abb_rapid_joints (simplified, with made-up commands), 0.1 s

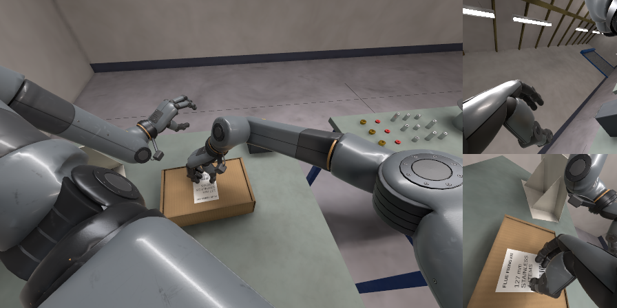R joints 93 -5 -95 59 -57 47 136, 323 307 102, 0 -14 -99, -37 92 -13, 31, tips 16 23 123, 26 71 125, 6 70 125, -15 71 121. L joints 25 125 -82 135 107 64 -12, 441 468 209, 81 -3 -58, -58 0 -81, 50, tips 17 -13 123, 27 -80 124, 6 -80 124, -13 -40 66. Torso joints 646. Base. Head 36 50. Camera 112 46 617, 52 38 -77, 59 -81 0
T_ROB_R: MoveAbsJ [93.3,-4.6,-95.5,59.2,-56.7,47.2,135.8], v10, fine, tool0;
T_ROB_R: g_MoveTo 30.7;
T_ROB_R: Set_thumb [16.4,23.3,123.2];
T_ROB_R: Set_index [25.7,71.3,124.7];
T_ROB_R: Set_middle [5.6,69.7,124.6];
T_ROB_R: Set_ring [-14.7,70.6,121.2];
T_ROB_L: MoveAbsJ [25.2,124.6,-82.4,135.1,106.5,63.7,-12.5], v10, fine, tool0;
T_ROB_L: g_MoveTo 50.3;
T_ROB_L: Set_thumb [16.7,-13.0,123.3];
T_ROB_L: Set_index [26.5,-79.6,124.3];
T_ROB_L: Set_middle [5.6,-80.1,124.3];
T_ROB_L: Set_ring [-13.1,-40.2,66.3];
Set_torso [646.5];
Set_base [0.0,0.0,0.0];
Set_head [36.0,50.1];

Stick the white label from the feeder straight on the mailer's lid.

T_ROB_R: MoveAbsJ [92.4,-2.8,-95.4,59.2,-56.5,48.7,132.7], v150, fine, tool0;
T_ROB_R: g_MoveTo 31.1;
T_ROB_R: Set_thumb [16.3,23.3,123.2];
T_ROB_R: Set_index [25.6,71.3,124.8];
T_ROB_R: Set_middle [5.6,69.5,124.4];
T_ROB_R: Set_ring [-15.0,70.6,121.2];
T_ROB_L: MoveAbsJ [25.2,124.6,-82.3,135.1,106.6,63.7,-12.5], v10, fine, tool0;
T_ROB_L: Set_thumb [16.9,-12.8,123.1];
T_ROB_L: Set_index [26.2,-79.7,124.3];
T_ROB_L: Set_ring [-13.2,-40.3,66.0];
Set_head [35.9,50.1];
